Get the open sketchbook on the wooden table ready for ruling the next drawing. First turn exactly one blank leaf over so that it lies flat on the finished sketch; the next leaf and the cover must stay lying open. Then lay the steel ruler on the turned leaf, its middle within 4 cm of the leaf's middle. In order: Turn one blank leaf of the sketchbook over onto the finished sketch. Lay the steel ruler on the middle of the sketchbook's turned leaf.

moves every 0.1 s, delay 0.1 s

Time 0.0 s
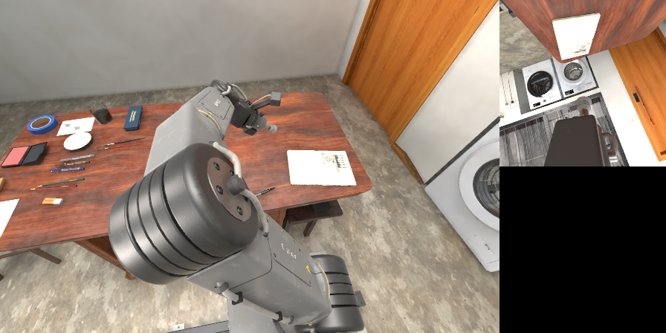C551 R515604370569566528475486596040e485543274 E490552

hold
R500499500
R499495501502501502500
R499489501506502504500
R499482502509502506500e516490492
R500475503511504509500e524485491
R503472503513506512500e529484490
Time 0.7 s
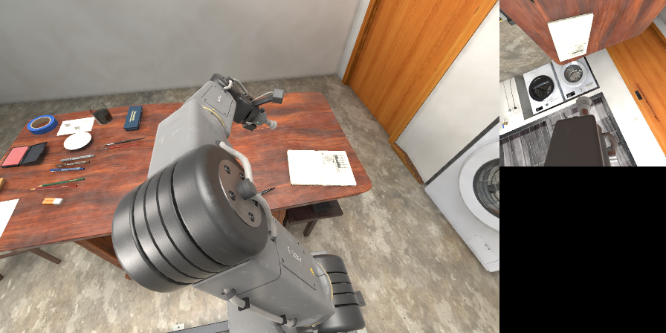C551 R515598371565568533479474594040e492539271 E490552

R505471504515507514500e534484491
R510472506515509517500e541484495
R514476509514512520500e546485500
R519485512513514521500e549487507
R522496515510516521500e551491515
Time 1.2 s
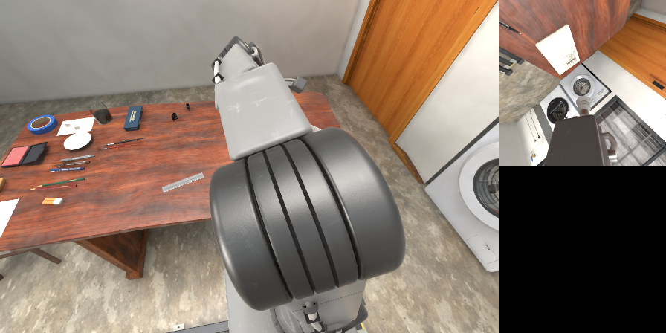C551 R520583374548577542509447585040e515530269 E490552

R524509518507517521500e551496524
R523522522504519519500e547501532
R520537524501520517500e541506542
R518549524498520514500e534511546
R512559521496520511500e524517551
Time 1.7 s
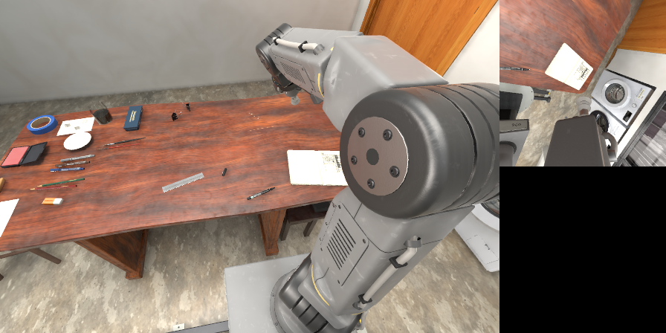C551 R532595386532588535556453568040e539532289 E490552

R507566518494519507500e514521552
R505570513494518502500e505525552
R502570508494516498500e498527548
R500567503494514496500e492527544
R500560500495512494500e487526538
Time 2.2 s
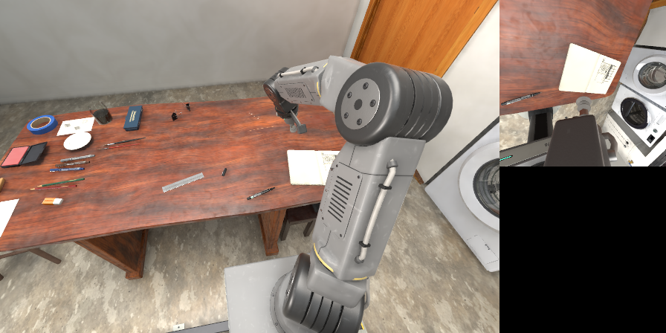C551 R535633393535593512579463549040e541546317 E490552

R500552497496510493500e484525532
R501544495497508493500e484522525
R501534496499505493500e486518519
R501525497499504495500e489514513
R501515497499502497500
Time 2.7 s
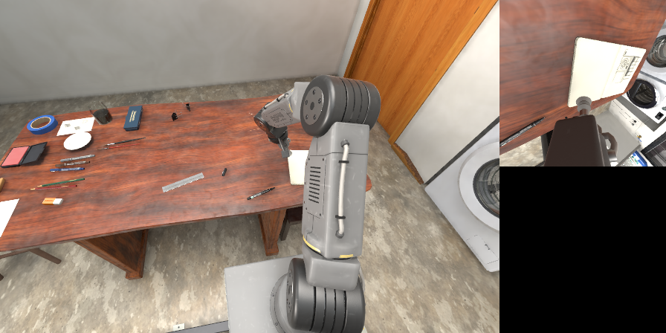C551 R536658392548588500581456538040e534558330 E490551

R500507498500501498500
hold
hold
hold
R504515500
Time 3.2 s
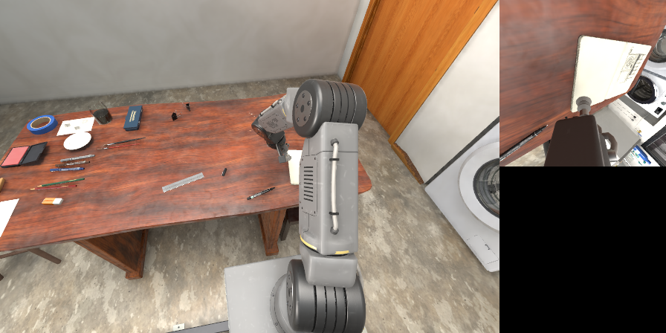C551 R536661391550587499581454537040e533558331 E490552

R508529500
R508527500
R506517499
R504510499
R503505500
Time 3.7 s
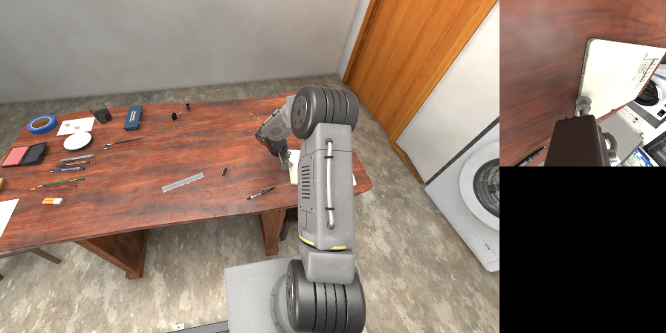C551 R540672391550587499581454537040e533564336 E490552

R504502500
R505501500
R504500500
R503499500
R502497500
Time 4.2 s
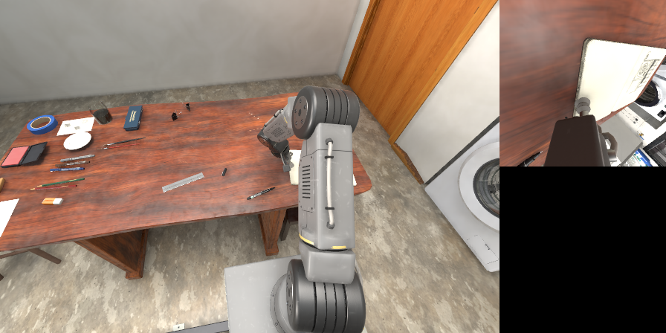C551 R541672391550587499581454537040e534564336 E490552

R501493500
R502486500
R504479500
R507474500
R510471500
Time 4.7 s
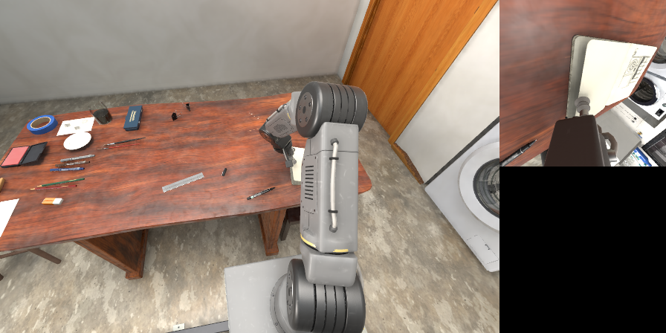C551 R543663391550587499581454537040e535559331 E490552

R516469499
R521469499
R525472500500500504500
R529475500500500508500e523487483
R533479499500500511500e527490483
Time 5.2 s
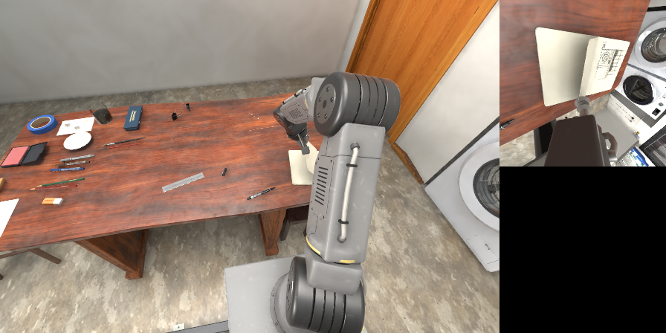C551 R555647391545589499583459537040e542550322 E490552

R534484499500500513500e527493484
R535490499500500514500e528498487
R534493500501500514500e528501489
R521497500501500509500
hold
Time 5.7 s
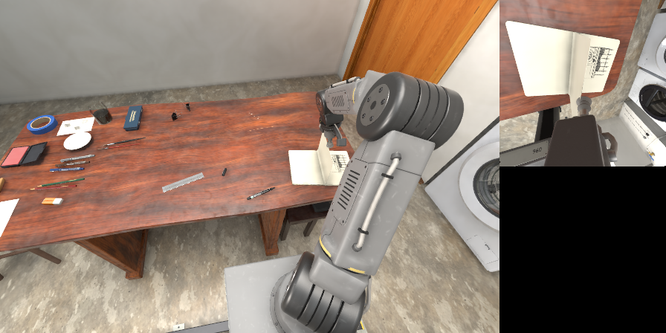C551 R572642390523597500591479537040e556549316 E490552

hold
hold
hold
R514501499500500507500
R528503499500500514500
R534505499500501514500
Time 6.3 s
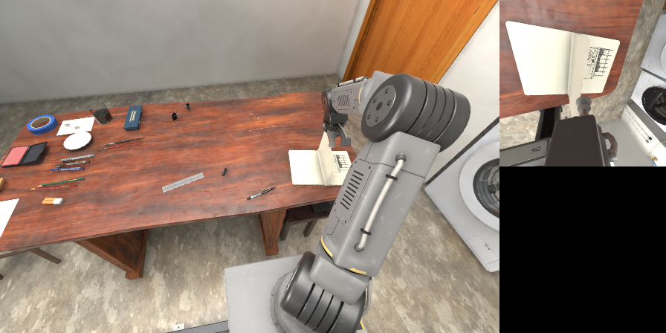C551 R577642390516599500592485537040e562551315 E490552

R531505500500500511500
R529500499500500508500
R526496499501500504500
R515496499
R505498500500500500500
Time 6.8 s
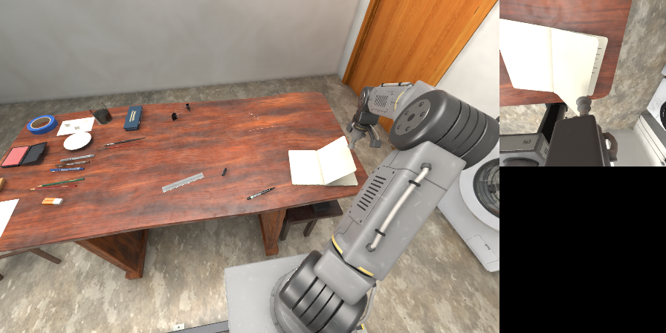C551 R592642390500600500593500536040e571555313 E490552

hold
hold
hold
R486498499505500498500
R469497498511500496500
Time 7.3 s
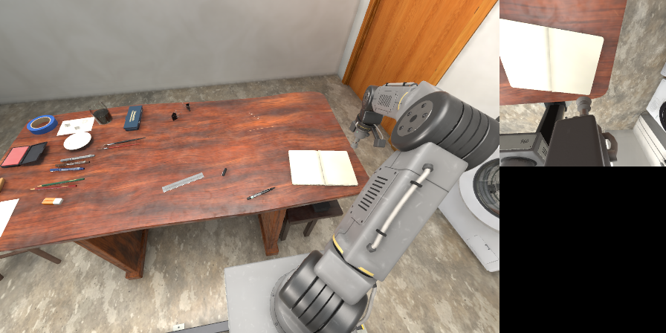C551 R592642390501600501593499536040e570554312 E490552

R454496496516500494500
R444498495519500494500
R439498494520500497500
R438499495519499499500
R438500495518499501500
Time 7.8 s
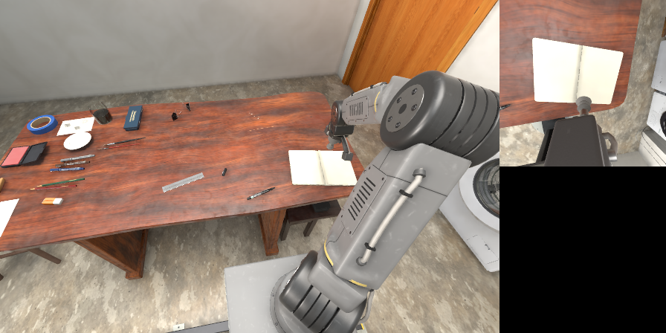C551 R563641387509594534592480533040e551539302 E490552

R440501495516499504500
R450501496512498505500
R460501497508498505500
R464501498507499504500
R459502497506499505500
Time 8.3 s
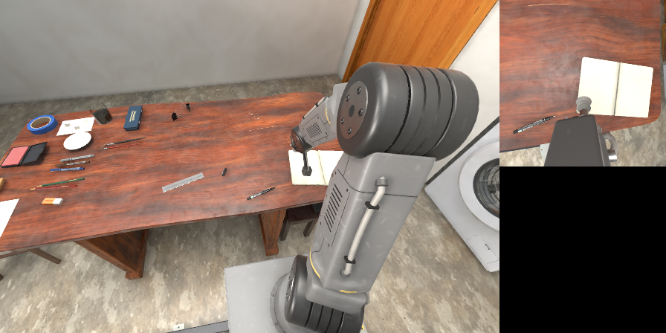C551 R535641385502583555593479530040e533535299 E490552

R446502496505497508500
R441503495503497509500
R438504495501497509500
R437504495498497508500
R438505495494497508500
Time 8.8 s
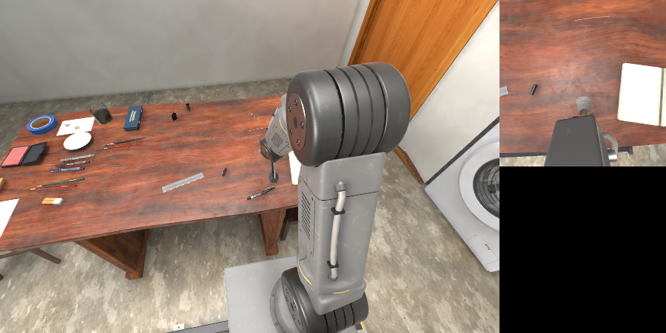C551 R505643382487579560594491533040e519536299 E490552

R438506495491497506500
R439506495489497504500
R438508494487497502500e494512523
R440510495485498500500
R440511496483499497500
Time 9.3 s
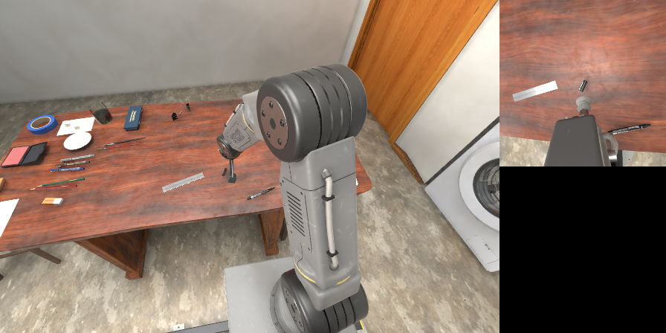C551 R471647380478588542593505537040e514542309 E490552

R439513495482499494500
R441518495482499491500
R444524495482499489500
R456526496484500489500
R474525497488500491500
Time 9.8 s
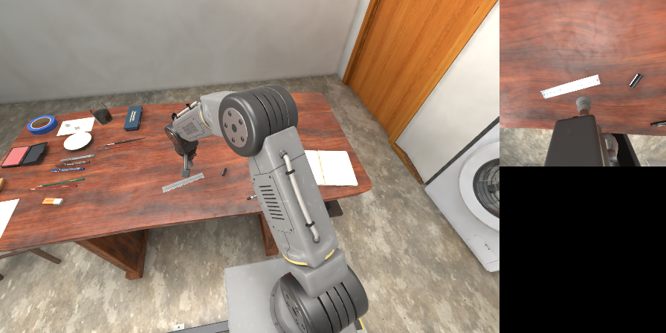C551 R439657377493599509593503537040e495563324 E490552

R489518498493500495500
R497508500
hold
hold
R500500500
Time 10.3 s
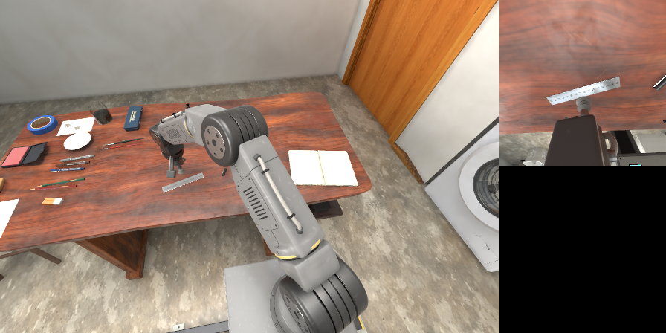C551 R434663376500600500593500536040e491570327 E490552

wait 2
R500514493
R500526487
R500525489
R500517495500500500460
R500511498
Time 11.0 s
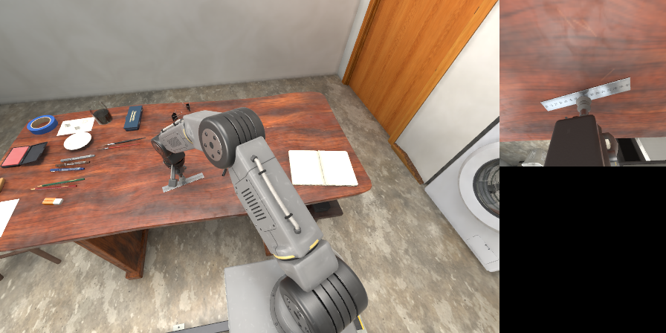C551 R434672372500600500593500536040e489572328 E490552

R500507500
hold
R500501500
hold
hold
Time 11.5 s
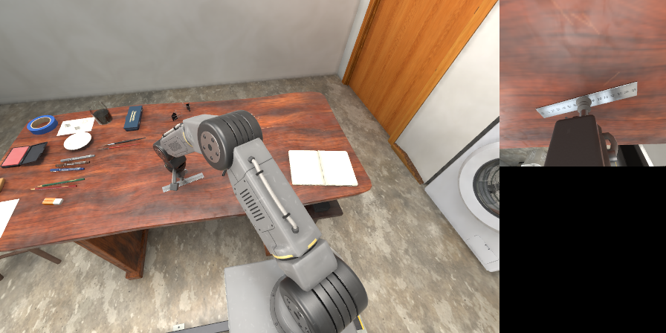C551 R434675372500600500593500536000e489573328 E490552

hold
hold
R501491500501501501500
R504481501503503502500
R513471502506508506500
R523466503510514510500
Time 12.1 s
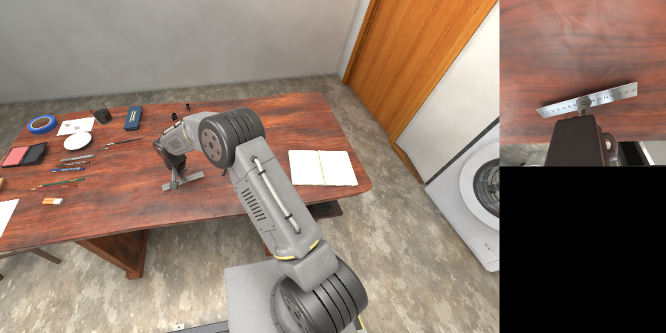C551 R435669372497600503594502533000e493565325 E490552

R533466503512517512500
R541471504512518513500
R547475506512518513500
R550478506511518512500
R553482506511519511500
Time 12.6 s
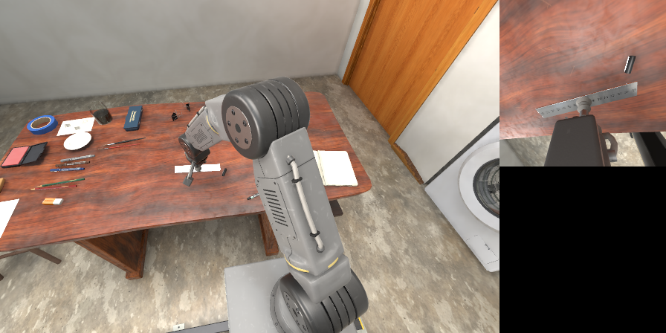C551 R457653375479593530598521503000e508544310 E490552

R556485507510520510500
R557488507509520509500
R558490507508519508500
R558492507506519506500
R558494507504519505500
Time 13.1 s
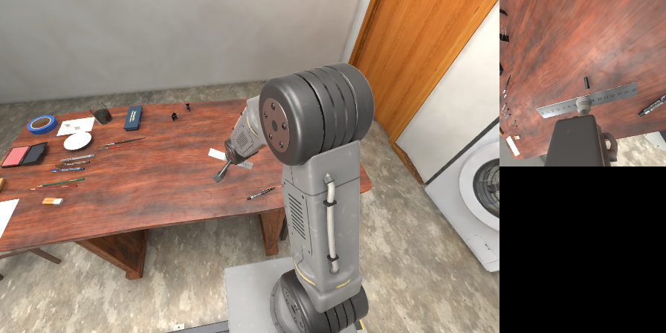C551 R488645378479582553588540473000e519536300 E490552

R558495507502519504500
R558496507501519503500
R558499507498520503500
R559500507496520503500
R559501507494520503500
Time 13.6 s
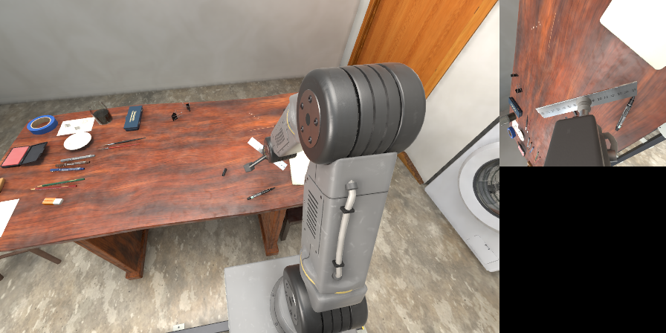C551 R521643382494580559568546444000e529535299 E490552

R558502506492519503500
R558504507490519503500
R558506507489520504500e523509514
R557508507487520505500e525512518
R557510506486519506500e523515522
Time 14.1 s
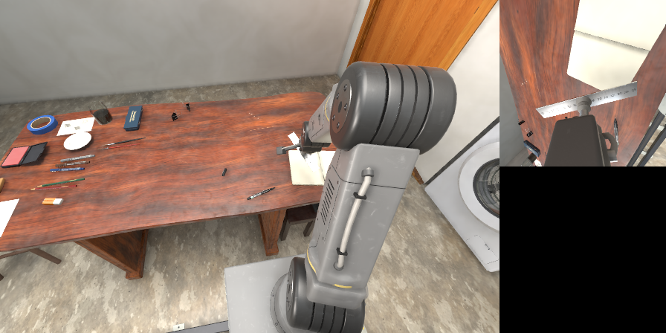C551 R553645386508590543538537415000e541539306 E490552

R554513506485519507500e522519526
R551516506484519507500e523524529
R546522506484518507500
R540526505485517507500
R527525503488513506500
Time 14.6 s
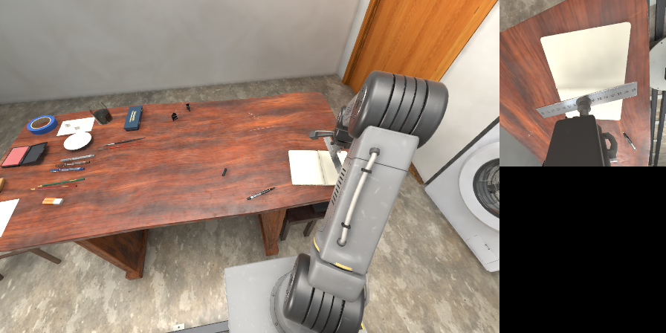C551 R581655389505599511501511401000e554554322 E490552

R514522501491509504500
R505513500496505502500
hold
R500500500500500500500
hold
